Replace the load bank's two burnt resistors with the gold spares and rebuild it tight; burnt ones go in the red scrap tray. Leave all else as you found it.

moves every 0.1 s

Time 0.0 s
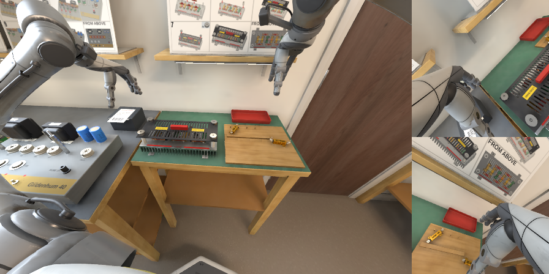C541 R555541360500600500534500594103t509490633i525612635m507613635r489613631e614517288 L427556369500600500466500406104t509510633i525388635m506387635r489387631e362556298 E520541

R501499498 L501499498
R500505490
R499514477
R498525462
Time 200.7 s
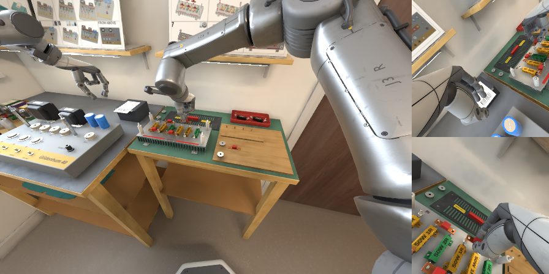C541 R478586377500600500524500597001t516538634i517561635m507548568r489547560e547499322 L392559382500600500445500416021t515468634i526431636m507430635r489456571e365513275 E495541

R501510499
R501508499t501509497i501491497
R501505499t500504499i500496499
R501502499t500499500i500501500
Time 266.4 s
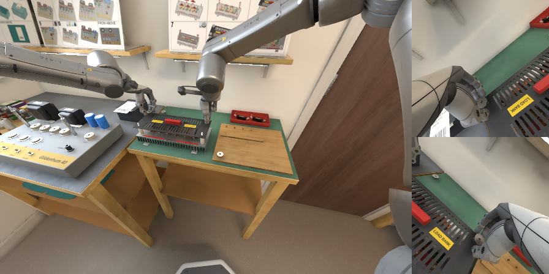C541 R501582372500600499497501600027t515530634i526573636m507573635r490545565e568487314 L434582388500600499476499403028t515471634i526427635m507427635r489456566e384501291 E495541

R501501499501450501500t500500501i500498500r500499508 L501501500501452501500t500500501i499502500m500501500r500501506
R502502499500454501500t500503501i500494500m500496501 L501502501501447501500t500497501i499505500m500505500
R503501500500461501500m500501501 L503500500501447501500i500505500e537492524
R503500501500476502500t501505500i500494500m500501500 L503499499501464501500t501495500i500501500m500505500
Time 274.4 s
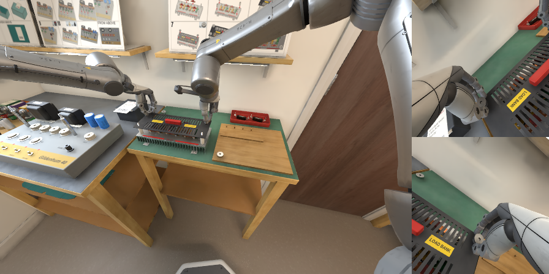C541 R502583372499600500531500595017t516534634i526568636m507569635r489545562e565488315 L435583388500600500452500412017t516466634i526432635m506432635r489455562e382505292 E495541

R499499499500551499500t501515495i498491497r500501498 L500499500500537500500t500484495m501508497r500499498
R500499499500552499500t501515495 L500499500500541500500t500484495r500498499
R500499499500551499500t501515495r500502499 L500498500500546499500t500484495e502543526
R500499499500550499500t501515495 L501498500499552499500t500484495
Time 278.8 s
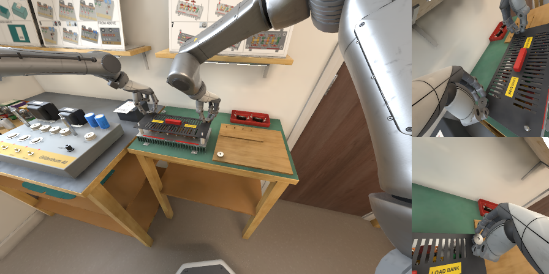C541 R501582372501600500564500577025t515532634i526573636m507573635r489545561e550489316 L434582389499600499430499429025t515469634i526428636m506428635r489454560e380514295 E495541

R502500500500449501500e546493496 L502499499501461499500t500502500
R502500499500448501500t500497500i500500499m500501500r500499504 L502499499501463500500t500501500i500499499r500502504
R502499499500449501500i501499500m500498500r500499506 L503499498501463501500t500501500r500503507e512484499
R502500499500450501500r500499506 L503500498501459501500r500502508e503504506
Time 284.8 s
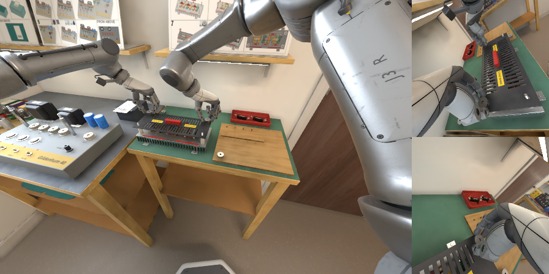C542 R502582372500600500590500543020t516533634i527568636m507572636r489546561e541493316 L435582388500600500403500476021t516468634i525429636m506433634r489453560e384526303 E495541

R501497496500454500500t500500499i499500500m500501500 L501496496500448501500t500499499i500498500m500499500e483465471
R501498498500451500500t500498500i499501500m500503500 L501498497501449501500t500501499i500497500m500498499e493461475
R502500499499450500500t499496500i499501499m500504500 L501499499501454501500t500502500
R501500499499450501500m500502500e546497498 L501499499501459500500
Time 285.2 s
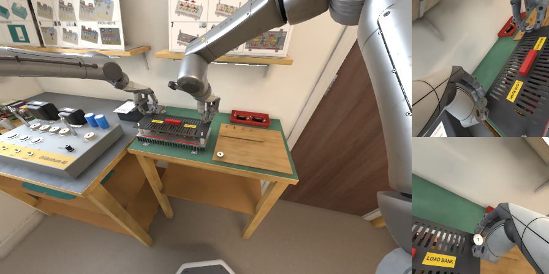C541 R502582372501600500543500590026t515530634i526571635m507575636r489546561e555487314 L434582388499600499440499420025t515469633i525426636m506430634r489453560e380511294 E495541

R501500499500450501500t500499500 L502499498501463500500m500501499
R501499498500450501500m500499500 L502499498501463500500e514479498
R502500498500452501500t500500501i500502500r500498504 L502499498501458500500m500501500e511492505
R501500499500453501500i500500501m499497499r500497510 L502501499501452501500t500501501i500503500m501497502r500503511
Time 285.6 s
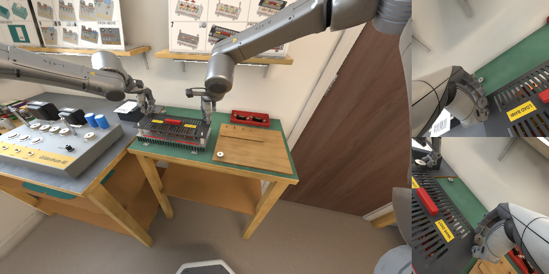C541 R502582372501600500485500599026t515530634i526571635m507575636r489545562e575490315 L434582388500600499484499401025t515469633i525426636m506430634r489453560e385501292 E495541

R501501500500457501500t500503500i500496500m499494499 L503501499501446501500t500498501i500506500
R502501500500463501500t501505500m500494499 L503500500502447501500i500506500e538491523
R502500500500477502500i500494500m500498500 L502498499502465501500t501496500i500502499
Rt500499500i499500500 L501498498501486501500t501496500
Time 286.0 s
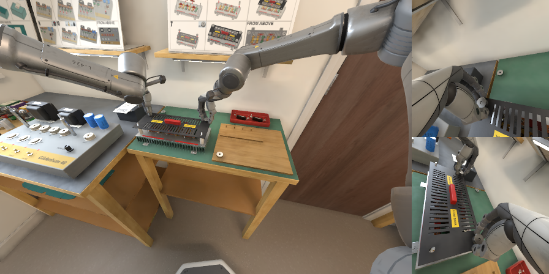C542 R501583372500600499439500579020t516533634i527568636m507570635r489543571e590501317 L435582388500600500550500413022t516467634i525430635m507427636r489456571e395498298 E495541

R499499498501498501500t500507498i499496499m500496499r500501499 L499498498500497501500t500495499i500504499m500503499
Rt501516495i498492497m500492497r500500497 Lt501490497i499509498m500506498r500500497
R500499499500499500500t501515495r500500497 L500499499t500492497i499508498
Rt501515496r500500497 Lt500491497r500500497
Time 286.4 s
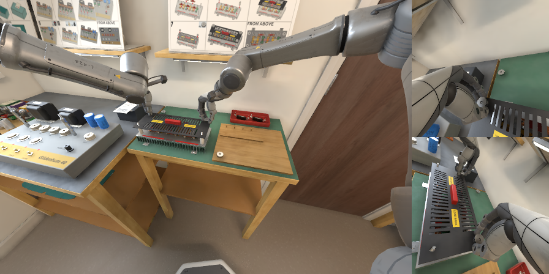C542 R502583372500600500438500578018t516534634i526568635m507569635r489543568e591502317 L435582388500600500551500414019t516466634i526432635m507430634r489456569e397498299 E495541

Rt501514496r500500497 Lt501488497i499508498m499504499r500500497
Rt501515496r500500497 Lt501486496i499509498r500500497
Rt501515495m499492497r500500497 Lt501486496r500500497
Rt501516495i499492498r500501497 L500499499500508500500t501485495i498511497m500506498r500499497
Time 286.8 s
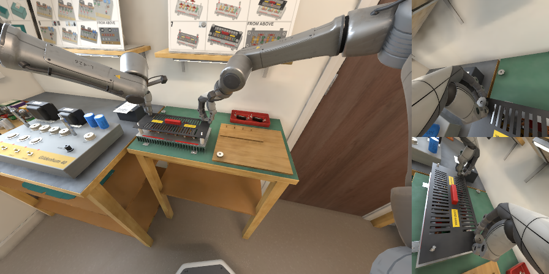C542 R502583372500600500438500578017t516534634i526567635m506569635r489544564e592502317 L435582388499600500550500413018t516465634i526432636m506430635r489456565e397498299 E495541

Rt501516495r500501497 L499499499500522500500t501484495r500499497
Rt501516494i498492497 L499499498500532499500t501484495r500499497
Rt501517494r500501498 L499499498500536499500t501482494i498512496m500506498e476509488
Rt501517494i498492497m500491496 L499499499500537499500t501480493i497514495m500507497r500499498
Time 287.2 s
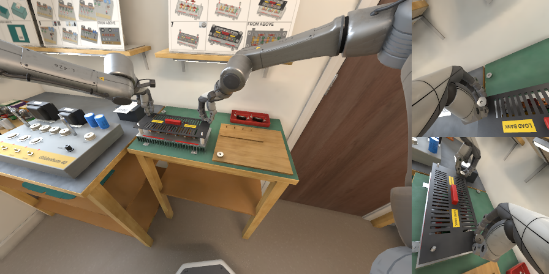C541 R502583372500600500438500578017t516534634i525567635m506569635r489545561e592503318 L435583388499600500508500400017t516465634i526432636m506432634r489455562e388501294 E495541

Rt501518494r500502499 L501499499500490500500t502479492m501508497
Rt501518494 Lt501479492i497515495r500499499
Rt501518494 Lt501479493
Rt500518494m500492497 Lt501478493i498513496
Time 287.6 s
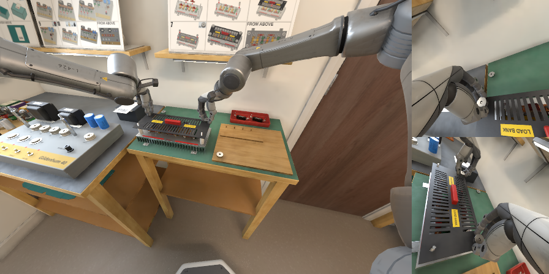C542 R502583372500600500438500578017t516534634i525567635m506569635r489547560e591503318 L435583388500600500523500403017t516465634i526433636m507431635r489454560e389501295 E495541

Rt500518494 Lt501478493
R500499499500505500500t501521493i499490497m500490496 Lt502477492i497514496
R500499498500519500500t501521493 Lt502477492i497514495m499509496
R500499498500531500500t501522492i498489497m500489496 Lt502478492
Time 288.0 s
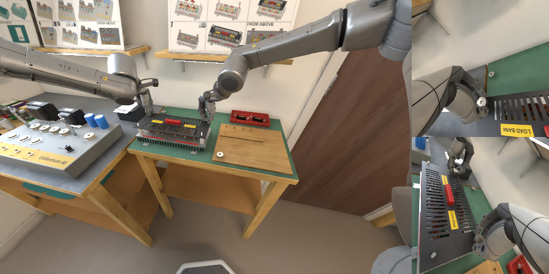C542 R501583372499600499452500588016t516535633i526566635m506570635r489547560e588499317 L435583388500600500523500403017t516465634i527433636m506431634r489454560e389501295 E495541

R499499498500536499500t501522492i498490497 Lt502477492
R500499499501537499500t500520493m500487495 Lt502478492m500509497
R501499500501538499500t500520493i498492497e454482497 Lt501478492i496515495
R502499499500534499500t500520493m499486494 Lt501478492
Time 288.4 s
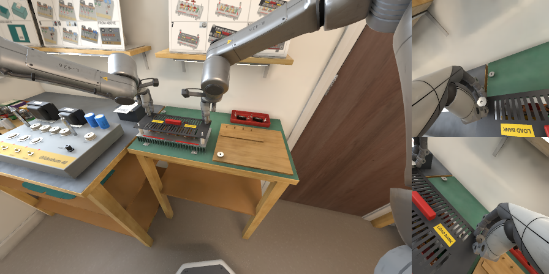C541 R501583372499600500501500600015t516536633i526564634m507571636r489547560e572489315 L435583388500600500523500403017t516465634i527433636m506431634r489454560e390501295 E495541

R503499499500525499500t500520493m499485494 Lt501477492
R504499499500517500500t500520493i498494498 Lt501477492
R502499499500500500500t500519493 L502498499t501477492
Rt500520493 L502499499500500500500t501477492
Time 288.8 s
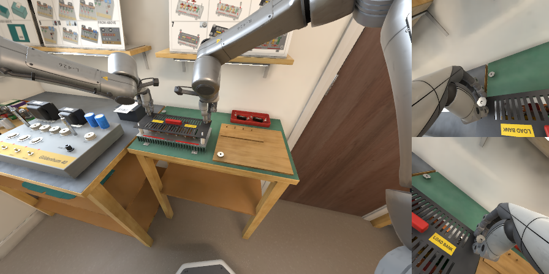C541 R501583372500600500514500599015t516536633i526564634m508571636r489547560e565487314 L436582388500600500523500403017t516465634i526433636m506431635r489454560e390500295 E495541

Rt500520493 Lt501477492
Rt500520493 Lt501477492
Rt500520493 Lt501477492
Rt500519493i499495498 Lt501478492i497514495
R502499498500499500500t500509497i499497499m499493497 L501498499500499500500t500489497i499507498m500504499
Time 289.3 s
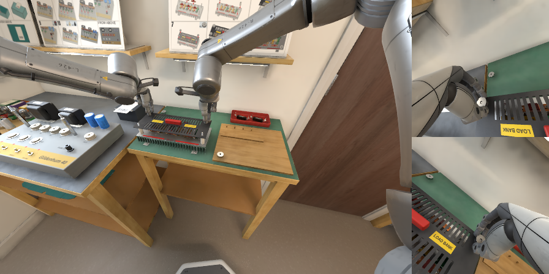C542 R501583372500600500514500599015t516536633i526564634m508571636r489547560e566487314 L435582388500600500523500403017t516465634i526433636m506431635r489454560e390501295 E495541

R502498498500498500500t500499500i499500500m500500501 L501498498500498500500t500501500i501500500m500501500
R502498499500498500500i500501500m500501500 L502498498500497500500i500499500m500499500
L502498499
Rt500500499i500501500m500501499 Lt500501500i499500500m500499500
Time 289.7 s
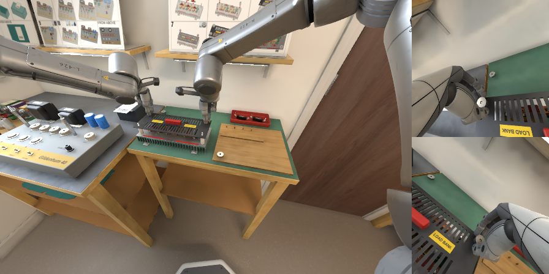C542 R501583372500600500511500599019t516534634i526566635m508573636r489547560e567487314 L435582388500600499525499403021t516467634i527431636m506429635r489454560e390500295 E495541

R502499498t500499500i500501500 Li499499500
Rt499495500i500506500m500504500r500499501 Lt499506500i499494500m500495500r500500501
Rt499494501i499508500r500498505 Li499493499m500493500r500502505
Ri499508501m499502500r500499506 Li500495499m501495500r500503507
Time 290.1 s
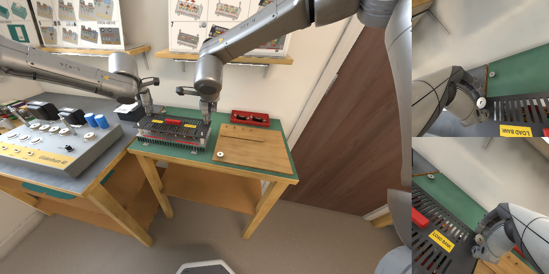C541 R501583372500600500511500599030t515529634i525573635m508577636r489545564e567487314 L435582388500600499525499403032t515472634i525425635m506423635r489455564e390500296 E495541

Ri500503500m499499499r500499506 L501498499i500499500m501499500r500502507
Rt500499500r500499506 Lm500502500r500501505
Ri500499500 Li500501500m500503500r500500504
Rm500499500
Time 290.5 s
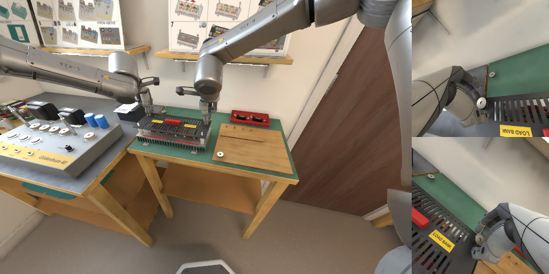C541 R501583372500600500511500599031t515527634i526575635m507575635r490544570e567487314 L435582388500600499525499403032t515473634i525425636m507424635r489457570e390500296 E495541

hold
Rr500500501
L501499499e493515505
Le484528506
Le481536507
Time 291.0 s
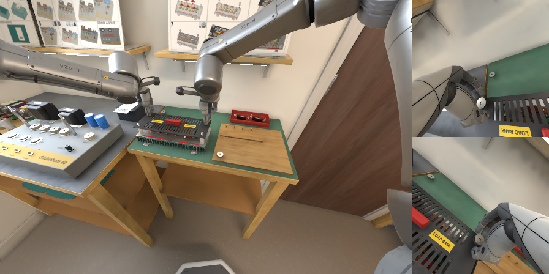C541 R501583372500600500511500599031t515527634i525575635m507575635r489544571e567487314 L436582388500600499525499403032t515473634i525425635m507425635r489457571e387505296 E495541

L500500499e483537507
Le485537507
R501499499 Le487537507
Le490536507
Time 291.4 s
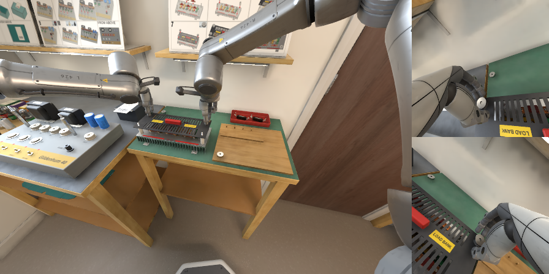C542 R501583372500600500511500599031t515527634i525575635m507575635r489544571e567487314 L436582388500600499526499403032t515473634i525425635m507425635r489457571e380520298 E495541

L501499499e493538508
Le495539508
Le498531507
hold
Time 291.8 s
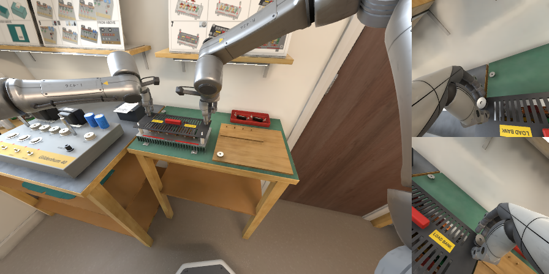C542 R501583372500600500511500599031t515527634i525575635m507575635r489544571e567487314 L435582388500600499526499403032t515473634i525425635m507425635r489457571e377534300 E495541

hold
hold
R501498499 L502497499
R501495498 L501495500
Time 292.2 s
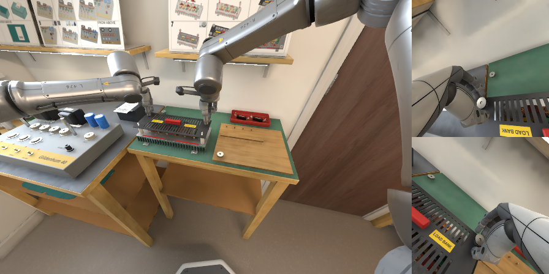C541 R501582372500600500511500599031t515527634i525575635m507575635r489544571e567487314 L435582388500600499526499403032t515473634i525425635m507425635r489457571e377534301 E495541

R503485492500498501500 L501487505500502501500
R507477483500497500500 L502480513501505501500
R514480466500494500500e523484482 L503481530501511500500
R520490450500491500500e529483478 L503491544501515500500
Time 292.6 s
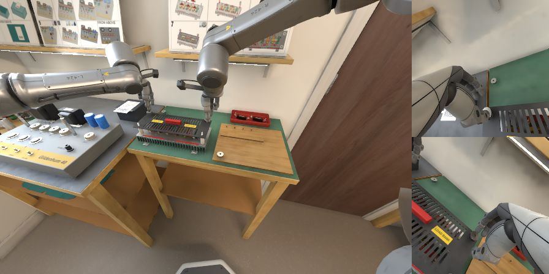C541 R503576365499600500507500600031t515527634i525575635m507575635r489544571e573483309 L436576394500600500518500402032t515473634i525425635m507425635r489457571e380532303 E495541

R523497441499488500500e534485475 L504506552501515500500
R523502441499488500500 L506519550501512500500
R520517450499491499500 L508530544
R515532462499493499500 L508534536
